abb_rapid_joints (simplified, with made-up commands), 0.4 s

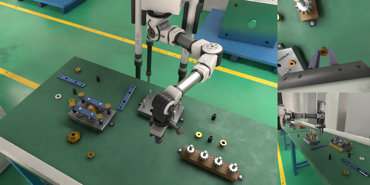R joints -60 97 90 87 84 90 72, 789 161 67, 1 1 -100, 99 -16 1, 27. Torso joints 622. Base. Camera 1297 241 887, -65 -22 -73, -31 95 -1
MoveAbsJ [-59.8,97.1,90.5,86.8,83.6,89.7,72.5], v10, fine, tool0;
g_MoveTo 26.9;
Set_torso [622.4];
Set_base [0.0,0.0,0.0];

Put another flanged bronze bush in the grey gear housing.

MoveAbsJ [-69.4,98.9,86.7,109.5,80.8,90.3,59.1], v300, fine, tool0;
g_MoveTo 18.7;
Set_torso [620.2];
